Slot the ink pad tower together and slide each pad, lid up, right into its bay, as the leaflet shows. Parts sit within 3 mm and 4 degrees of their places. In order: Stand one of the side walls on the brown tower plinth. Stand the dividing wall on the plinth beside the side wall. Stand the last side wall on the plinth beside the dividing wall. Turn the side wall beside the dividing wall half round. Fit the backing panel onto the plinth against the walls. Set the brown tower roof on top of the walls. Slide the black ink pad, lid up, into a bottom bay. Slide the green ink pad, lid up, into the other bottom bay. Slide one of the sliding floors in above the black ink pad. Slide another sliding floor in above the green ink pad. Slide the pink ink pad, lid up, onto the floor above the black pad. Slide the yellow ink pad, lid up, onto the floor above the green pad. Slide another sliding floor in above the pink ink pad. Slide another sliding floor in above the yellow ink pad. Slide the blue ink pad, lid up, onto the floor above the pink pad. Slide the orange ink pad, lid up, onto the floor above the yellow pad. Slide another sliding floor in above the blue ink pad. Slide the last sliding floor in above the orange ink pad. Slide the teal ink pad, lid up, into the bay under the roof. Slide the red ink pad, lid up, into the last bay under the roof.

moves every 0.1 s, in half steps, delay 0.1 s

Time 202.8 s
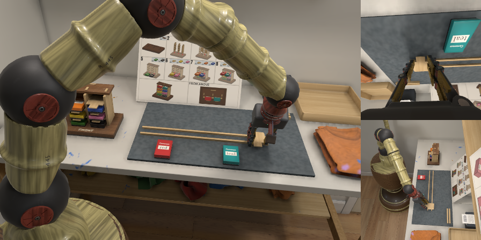C535 R565657444504590543401499510038e486533375

hold
R496498499
R497496500503500500478
R497498500
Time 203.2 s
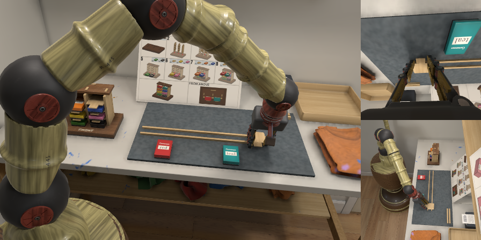C535 R565658444504590544401499510038e486533375

R498496499500500500500
hold
hold
hold
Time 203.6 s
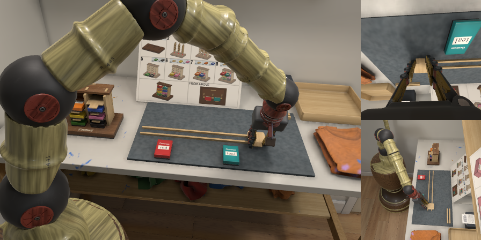C535 R565658444504590544401499510028e486533375

hold
hold
hold
hold
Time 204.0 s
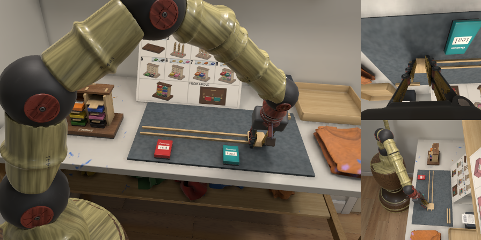C535 R565658444504590544401499510026e486533375

R497484500
R493472499
R480460498
R460458497
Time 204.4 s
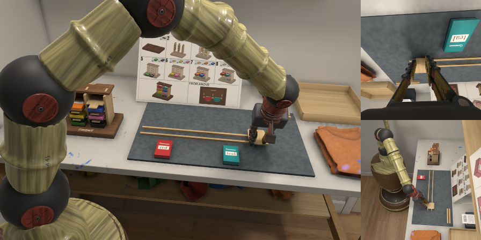C535 R565655444504590544401499510026e485532375

R430460497
R403464498
R391468497
R386470496
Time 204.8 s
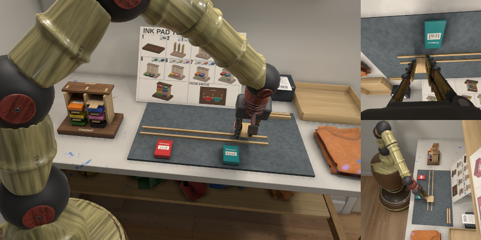C535 R549647443505590544401500511026e473525371

R386472496
R386472496
R388472497
R386474496
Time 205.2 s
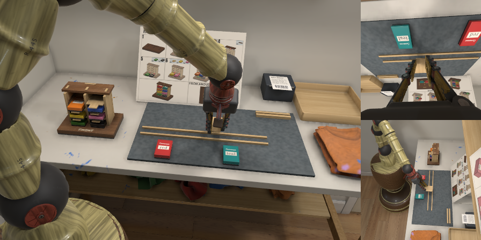C535 R526642442505590544401500511026e455518365

R386476496
R386476496
R386478496
R385478497
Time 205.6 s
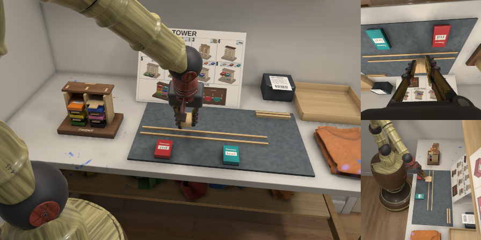C535 R503637442505590544401501511026e438513356

R385482497
R386482496
R386484496
R386486496
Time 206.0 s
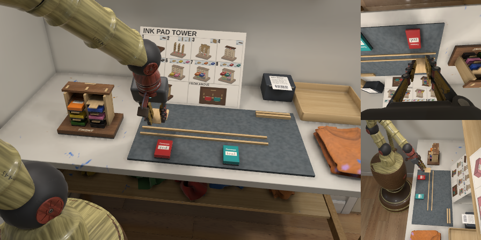C535 R479634441506590544401501511026e426512343

R386488496
R386488496
R385490497500498503500
R385492497
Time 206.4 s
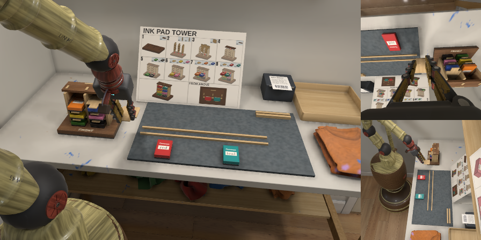C535 R456632440506590544401501511026e422512329

R385492497
R384494496
R382494495
R385496497
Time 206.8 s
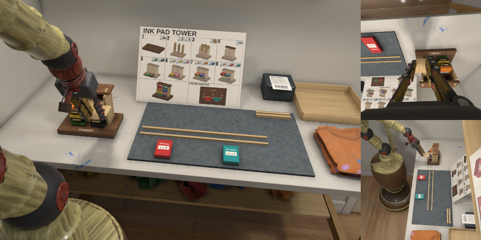C535 R432631439506590544401502511026e429512321

R397500511
R414506525
R441506533
R468506530
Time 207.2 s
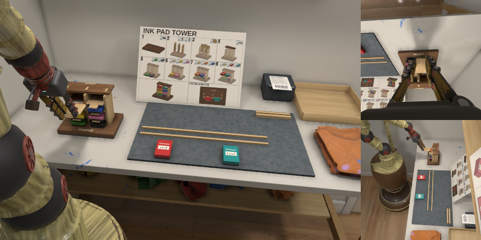C535 R412632443506590543401501510026e435512328

R487502521
R496498510
R499496504
hold
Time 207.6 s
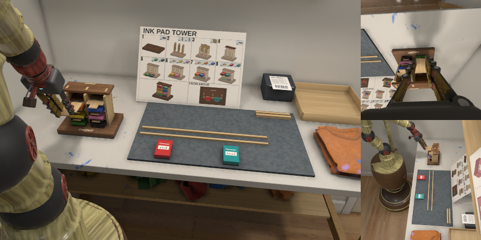C535 R410633447505590543401500510026e434511335

hold
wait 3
R503498497
R504498495
hold
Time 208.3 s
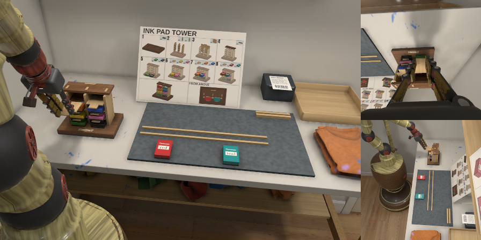C535 R410633447505590543400500510026e434511335

hold
hold
R503496505
R504498514
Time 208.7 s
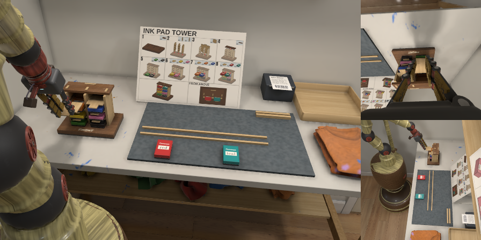C535 R410633447505590543400500510026e434511335

R504498520
R503498521
R505496528
R505496537
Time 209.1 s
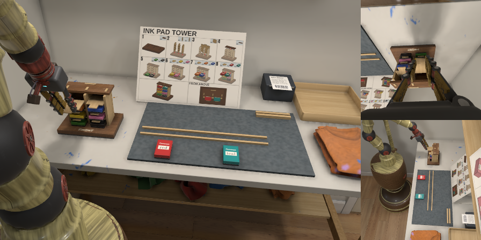C535 R410634452505590543401500510026e432511340

R505498539
R505498537
R506498524
R504496511502500501510
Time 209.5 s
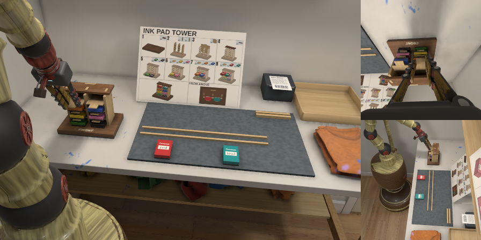C535 R411634460505590543401500510026e430510346

R500496503500500500508
R500496500
hold
hold
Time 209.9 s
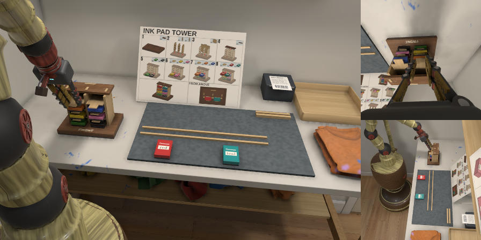C535 R411634461505590543401500510029e429510348

hold
hold
hold
R499494486
R498490469
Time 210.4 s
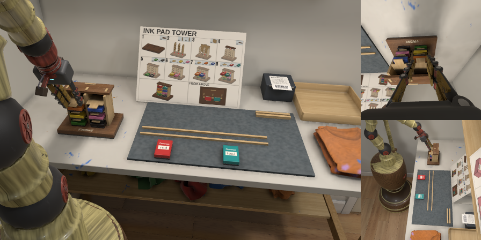C535 R411634460505590543401500510034e430510347

R501484448
R509484436500500500523
R535490443497500500500
R562500456493500502500
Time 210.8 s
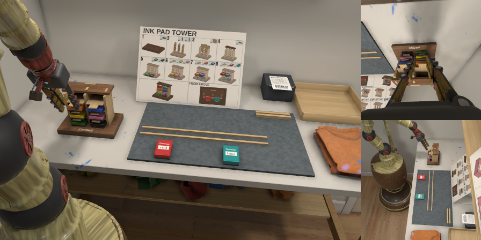C535 R414631449505590543400500510034e433511335

R592510469490500502500
R609514473489500501500
R614514473487502499500
R617512473487502499500
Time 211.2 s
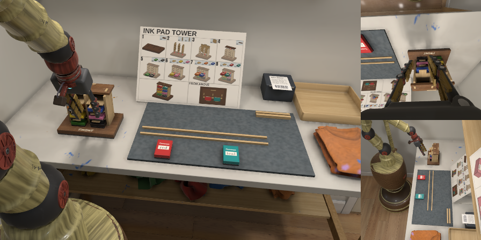C535 R434634444502593536400499509054e429510332

R617512473487502499500
R619514474489500498500
R617514473489500498500
R619514471487502497500
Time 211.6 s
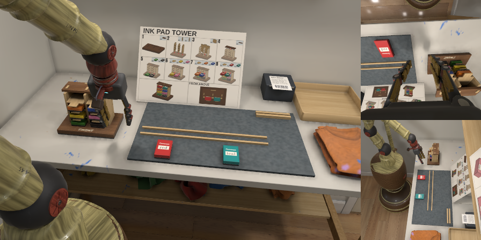C535 R455637439501595530400498509057e426510337

R619514471487502497500
R617516473487502497500
R617516473487502499500
R617514473487500499500
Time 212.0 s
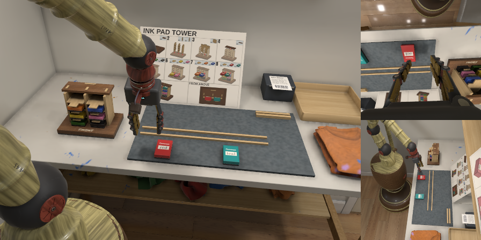C535 R481641434500598521400498510057e432510352

R617514473487500497500
R617514473487502497500
R617514473487502497500
R617512473487500499500
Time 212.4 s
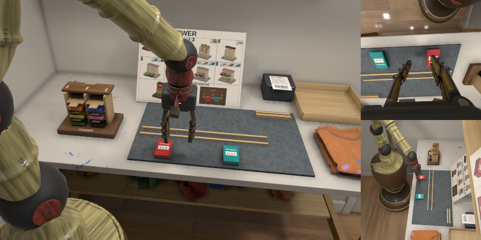C535 R505644429500599513400499510057e445512362

R617514473487500499500
R614514473489500498500
R609514473489500498500
R601512477489502498500
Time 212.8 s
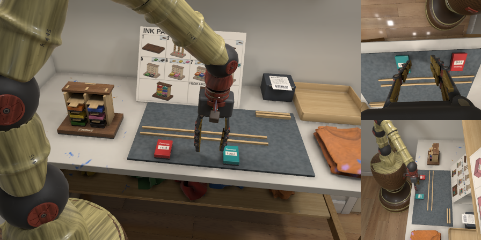C535 R529647424499600505400498509057e460516370

R575514484491502498500
R547516488494500498500
R522512493
R508508497
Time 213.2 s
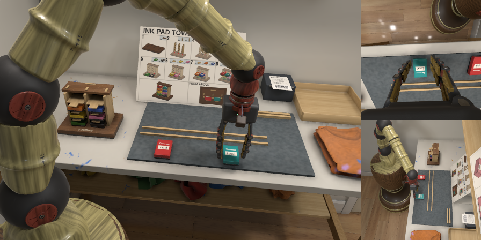C535 R540650421498600501400498510057e468519373

hold
hold
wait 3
R496496499
R494496500
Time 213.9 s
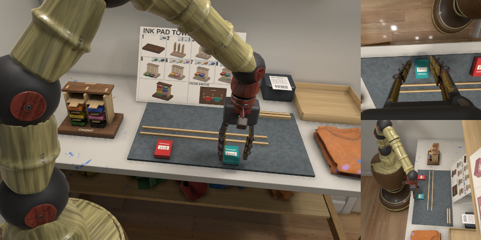C535 R541651421499600501400499510057e470520374

hold
hold
hold
R497506500
R497516500
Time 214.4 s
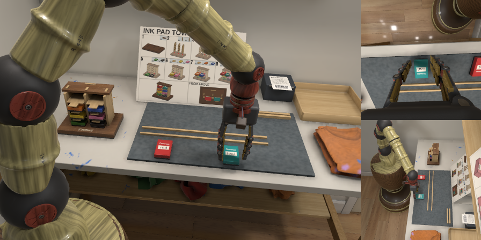C535 R540651422499600501400499510057e469520374

R497524500
R499526502
R497524500
R498518499498500499481
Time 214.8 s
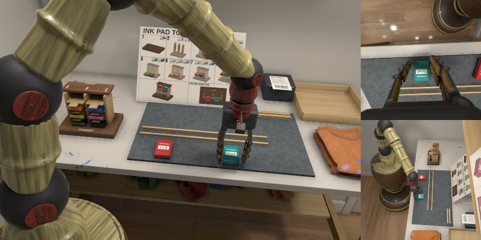C535 R540656422499600500400499510057e472522375

R498510499
hold
hold
hold
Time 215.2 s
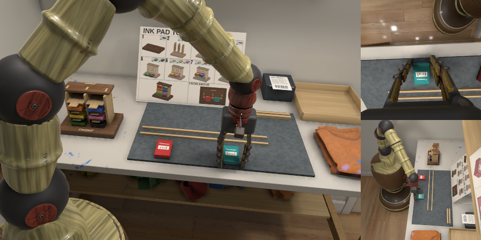C535 R540659422500600500400500510057e473523377

hold
R498498499
hold
hold
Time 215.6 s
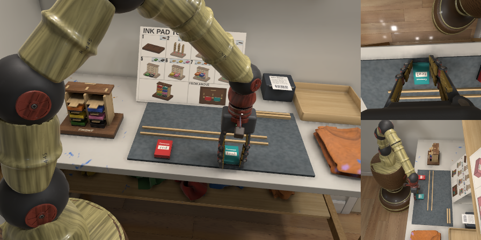C535 R540659422500600500400500510049e473523376

R497484500
R496470499
R489456501
R475454502
